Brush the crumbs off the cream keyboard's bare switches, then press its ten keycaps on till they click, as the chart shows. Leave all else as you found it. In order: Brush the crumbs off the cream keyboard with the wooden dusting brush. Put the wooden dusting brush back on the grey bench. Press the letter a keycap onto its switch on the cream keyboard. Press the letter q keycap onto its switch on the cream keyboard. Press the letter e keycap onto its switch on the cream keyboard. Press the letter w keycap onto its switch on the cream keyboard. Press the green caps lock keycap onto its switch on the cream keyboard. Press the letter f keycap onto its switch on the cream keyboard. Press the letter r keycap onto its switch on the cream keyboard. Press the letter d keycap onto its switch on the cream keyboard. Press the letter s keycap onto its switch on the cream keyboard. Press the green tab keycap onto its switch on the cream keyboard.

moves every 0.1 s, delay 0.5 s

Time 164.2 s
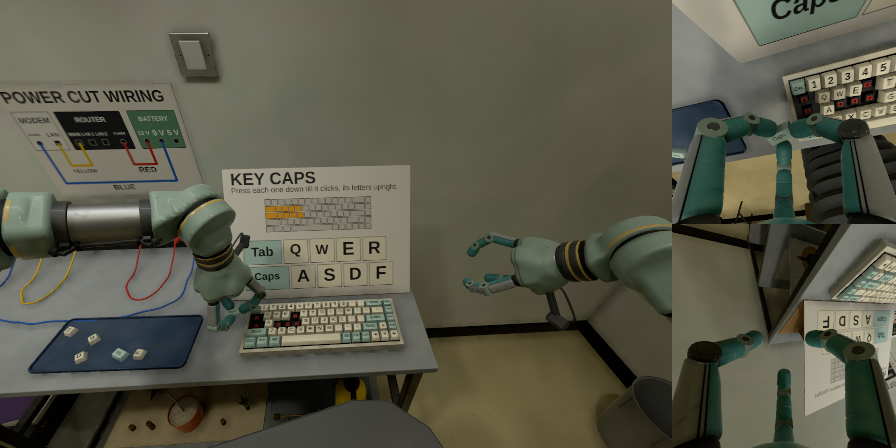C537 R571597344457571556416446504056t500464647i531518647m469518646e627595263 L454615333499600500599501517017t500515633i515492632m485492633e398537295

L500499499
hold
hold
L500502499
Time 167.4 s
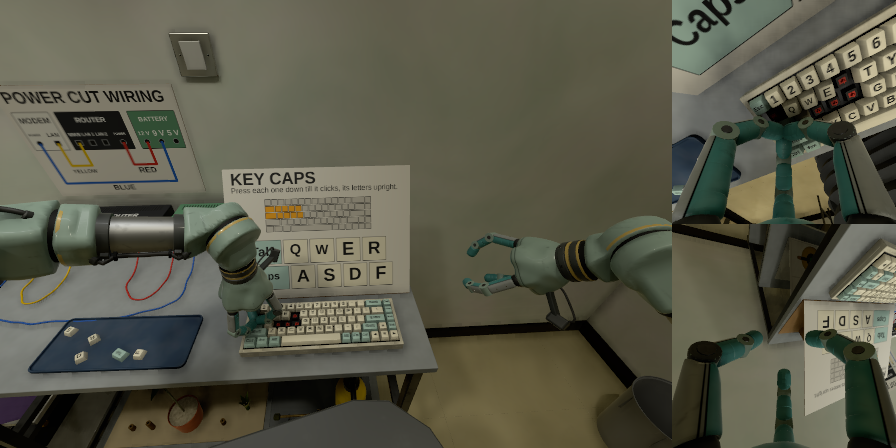C537 R571597344457571556416446504056t500464647i531518647m469518646e627595263 L458621333500600500600500504000t500507633i507496633m493496633e401541298

L453466487515503501500t500512501i509495499m491495499
L435468481520505502500t500510500i509495500m491495500
L423477478519506504500
L417487477511507505500
L415495479500507504500
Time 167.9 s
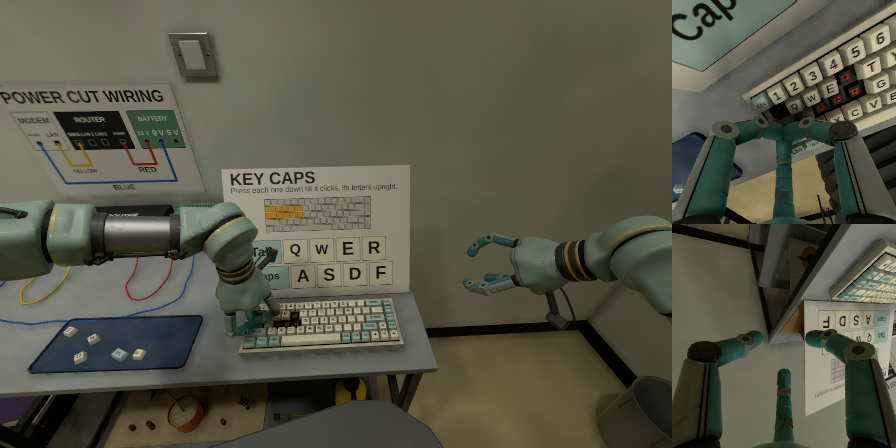C537 R570597344457571556416446504056t500464647i531518647m469518646e627595262 L455619332500600501600500504002t500509633i508495632m492496632e398539296

L416502481488507502500
L420508483481506499500
L435510485481505497500
L453511489486503497500
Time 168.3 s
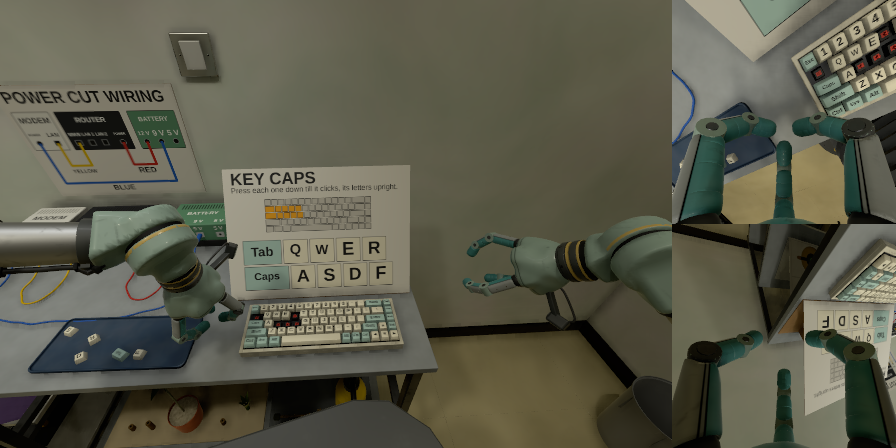C537 R571597344457571556416446504056t500464647i531518647m469518646e627595263 L434611328498598521600502498022t500519633i516491632m484491632e379533280

L472507492
hold
L495501497499500500500
hold
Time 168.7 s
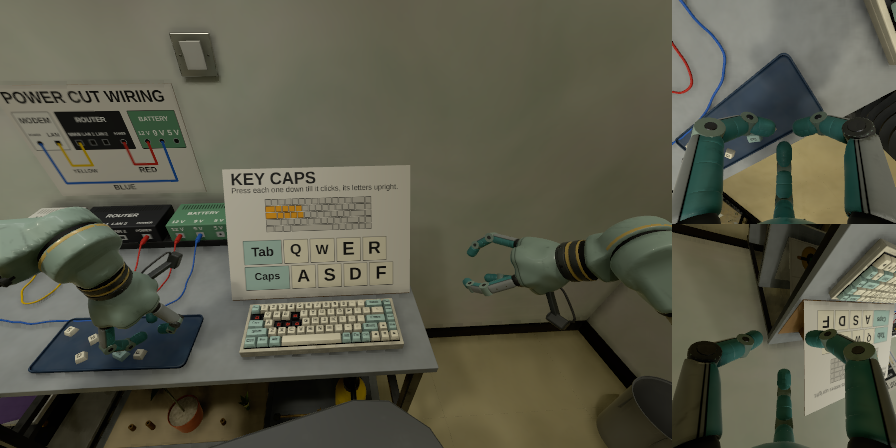C537 R571597344457571556416446504056t500464647i531518647m469518646e627595263 L410613323498600507600502491023t500519633i517490632m483491632e369533266

hold
L500505500
L500511500
L501523499
